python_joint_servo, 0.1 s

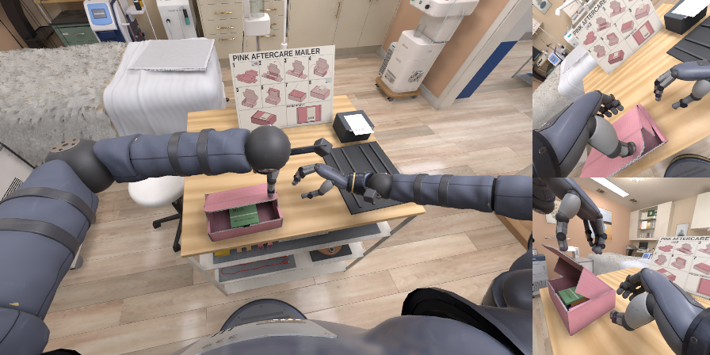R joints 60 64 -104 98 27 30 69, 462 -166 972, -2 76 -65, 77 43 48, 32, tips 15 23 125, 21 70 126, 4 70 125, -13 71 121, -28 72 109. L joints 76 10 -85 112 46 -102 96, 436 -59 1073, -10 0 -99, -99 -1 10, 65, tips 15 -7 124, 21 -87 126, 4 -87 125, -13 -88 122, -27 -87 110. Torso joints 821. Base. Head -8 54. Camera 123 -11 1523, 58 -8 -81, -14 -99 0
right.servo_j([1.052, 1.125, -1.824, 1.705, 0.468, 0.525, 1.209])
right.gripper.move(0.032)
right.move_thumb(0.015, 0.023, 0.125)
right.move_index(0.021, 0.070, 0.126)
right.move_middle(0.004, 0.070, 0.125)
right.move_ring(-0.013, 0.071, 0.121)
right.move_little(-0.028, 0.072, 0.109)
left.servo_j([1.320, 0.170, -1.482, 1.950, 0.811, -1.784, 1.668])
left.gripper.move(0.065)
left.move_thumb(0.015, -0.007, 0.124)
left.move_index(0.021, -0.087, 0.126)
left.move_middle(0.004, -0.087, 0.125)
left.move_ring(-0.013, -0.088, 0.122)
left.move_little(-0.027, -0.087, 0.110)
torso.move(0.821)
base.move(0.000, 0.000, 0.000)
head.move(-0.141, 0.944)

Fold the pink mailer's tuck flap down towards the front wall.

right.servo_j([1.004, 1.083, -1.818, 1.669, 0.590, 0.546, 1.339])
right.move_thumb(0.015, 0.022, 0.124)
right.move_middle(0.004, 0.071, 0.126)
left.servo_j([1.328, 0.173, -1.485, 1.952, 0.819, -1.780, 1.671])
left.gripper.move(0.066)
left.move_thumb(0.015, -0.006, 0.125)
left.move_index(0.021, -0.086, 0.125)
left.move_little(-0.028, -0.090, 0.109)
